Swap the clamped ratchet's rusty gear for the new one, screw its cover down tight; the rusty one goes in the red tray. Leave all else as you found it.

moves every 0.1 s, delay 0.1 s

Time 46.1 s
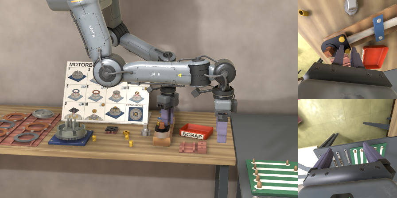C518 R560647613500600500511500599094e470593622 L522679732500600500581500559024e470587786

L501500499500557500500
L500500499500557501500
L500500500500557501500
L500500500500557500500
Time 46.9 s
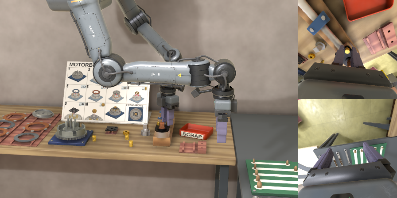C518 R560647613500600500511500599094e470593622 L522679732500600500540500408024e492575793

L500499500500558500500
L500499499500558500500
L500500499500558500500
L500500500500557500500
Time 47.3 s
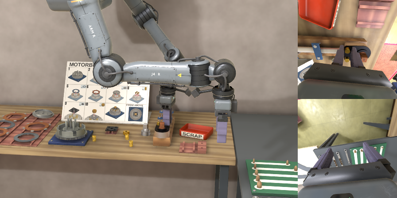C518 R560647613500600500511500599094e470593622 L522679732500600500453500412024e500570794

L500500500500557500500
L500500500500558500500
L500500500500558500500
L500500500500558500500
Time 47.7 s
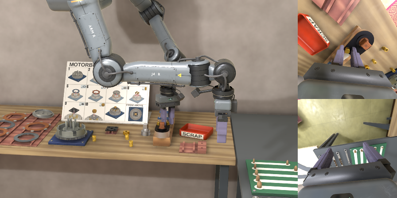C518 R560647613500600500511500599094e470593622 L522679732500600500405500470024e506566793

L500500500500555501500
L500500500500548501500
L500500500500543500500
L500500499500528500500e513490493
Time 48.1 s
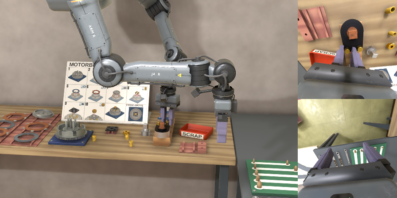C518 R560647613500600500511500599094e470593622 L522679732500600500418500557024e514561790

L500499499500510500500
hold
hold
hold
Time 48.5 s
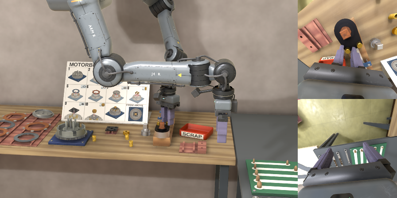C518 R560647613500600500511500599094e470593622 L522679732500600500429500570024e516559788

L500500500
L500500500500500500476
hold
L500500500
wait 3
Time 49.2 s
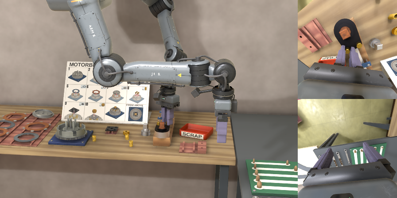C518 R560647613500600500511500599094e470593622 L522679732500600500429500570015e516559788

L500500500500491500500e502498499
L500500500500470500500e500500500
L500500500500453500500
L500500500500447500500
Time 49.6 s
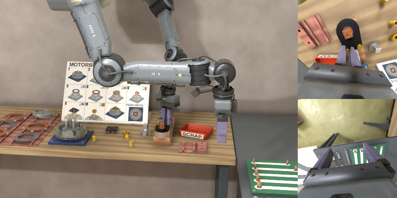C518 R560647613500600500511500599094e470593622 L522679732500600500411500545014e515560789

L500500500500447500500e481514509
L500500500500447500500
L500500500500446500500
L500500500500446500500
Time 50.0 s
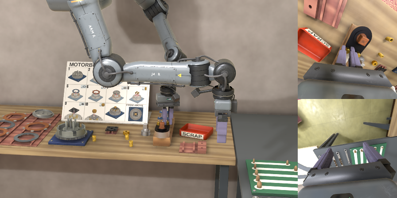C518 R560647613500600500511500599094e470593622 L522679732500600500407500465014e507566792

L500500500500447500500
L500500500500447500500
L500500500500446500500
L500500500500446500500
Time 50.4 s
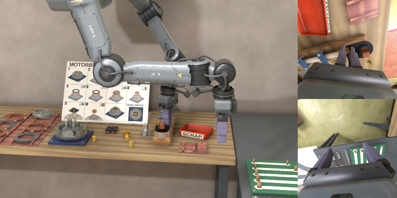C518 R560647613500600500511500599094e470593622 L522679732500600500453500411014e502569793

L500500500500447500500
L500500500500447500500
L500500500500446500500
L500500500500446500500
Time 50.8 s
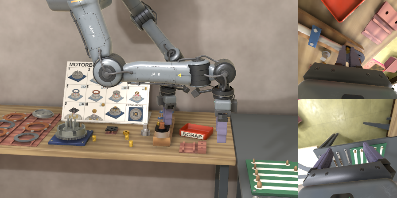C518 R560647613500600500511500599094e470593622 L522679732500600500534500406014e494574794

L500500500500447500500
L500500500500447500500
L500500500500446500500
L500500500500446500500
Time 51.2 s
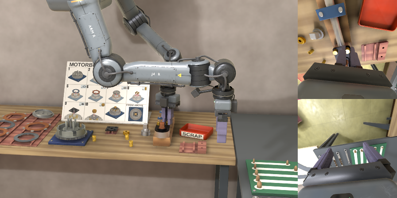C518 R560647613500600500511500599094e470593622 L522679732500600500596500472014e484580792

L500500500500447500500
L500500500500447500500
L500500500500446500500
L500500500500446500500
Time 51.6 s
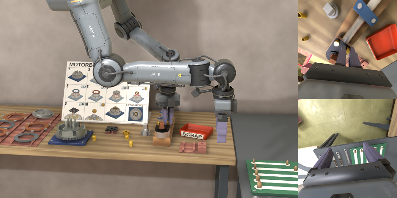C518 R560647613500600500511500599094e470593622 L522679732500600500591500542014e476584789

L500500500500447500500
L500500500500447500500
L501500500500447500500
L501500500500447500500
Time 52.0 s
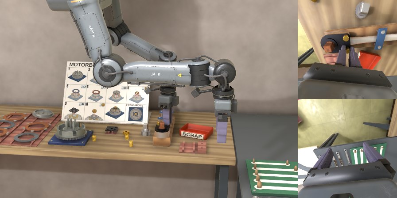C518 R560647613500600500511500599094e470593622 L522679732500600500519500598014e461591779

L500500500500446500500
L500500500500446500500
L500500500500447500500
L500500500500447500500e480503478
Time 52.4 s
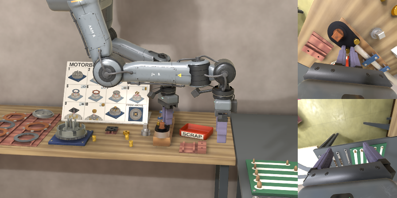C518 R560647613500600500511500599094e470593622 L522679732500600500449500586014e451594771

L500500500500447500500
L500500500500447500500
L500500500500447500500
L500500500500447500500
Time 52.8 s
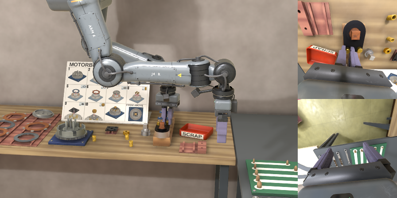C518 R560647612500600500511500599094e470593622 L522679732500600500400500510014e441595758

L500500500500447500500e492500483
L500500500500447500500
L500500500500447500500
L500500500500448500500
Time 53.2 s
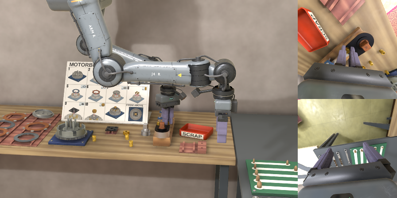C518 R560647613500600500511500599094e470593622 L522679732500600500419500441014e439595752

L500499500500447500500e500500467
L501498500500447500500e505499459
L500498500501456500500
L500499500502477500500
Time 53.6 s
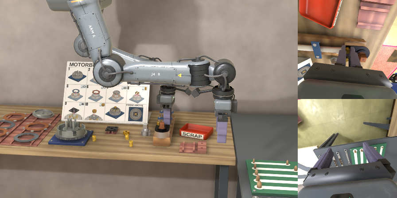C518 R560647612500600500511500599094e470593622 L522679732500600499489499401014e439594737

hold
hold
L500496500
L501492500499504500500
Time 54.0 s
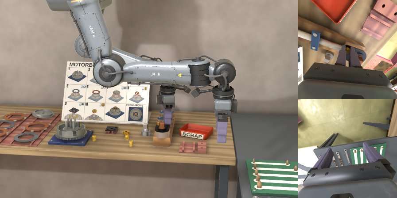C518 R560647613500600500511500599094e470593622 L522678732500600500510500400014e440594734

L503488498499519500500
L506486495500537500500
L510491492500547500500
L514498487499551500500
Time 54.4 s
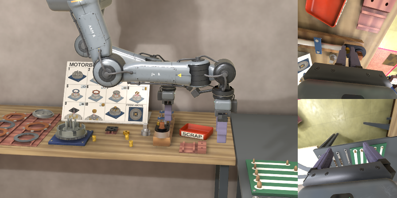C518 R560647613500600500511500599094e470593622 L523674731500600500480500402014e439595742

L516502484499552500500
L516504485500552500500
L516504486500553500500
L516503486499553500500
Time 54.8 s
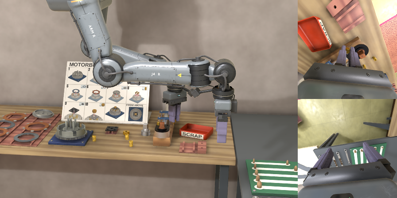C518 R560647613500600500511500599094e470593622 L531674724500600501410500456014e448597748

L516503486499552500500
L516504485499552500500e523501506
L516504485499552500500e526500506
L516504486499552500500
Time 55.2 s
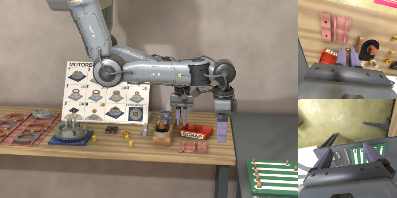C518 R560647613500600500511500599094e470593622 L538676718500600500407500536014e459597751

L516504485499552500500
L516503485499552500500
L516503486500552500500
L516504485500553500500
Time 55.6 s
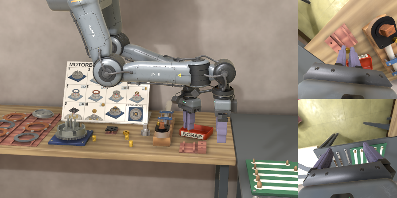C518 R560647613500600500511500599094e470593622 L544678712500600500453500588014e469596752

L516504486499553500500e541490504
L515504486499552500500
L515505486500552500500
L514508487500552500500
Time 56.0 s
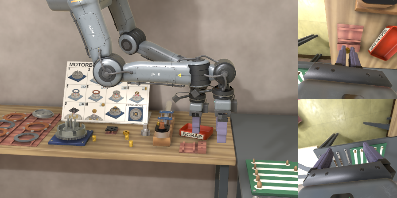C518 R560647613500600500511500599094e470593622 L552680705500600500542500591014e491590753

L510513490500552500500
L506517494500548500500
L503516497499530500500
L501512499499512500500
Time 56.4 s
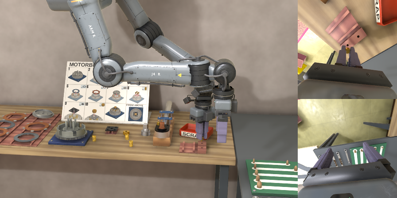C518 R560647613500600500511500599094e470593622 L556685702500600500590500544014e503585751

L499508500500503500500
L500504500
hold
hold
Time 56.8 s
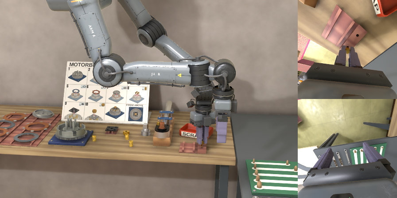C518 R560647613500600500511500599094e470593622 L556689702500600500594500534014e505584748

hold
L500503500
L501506500
L501507500
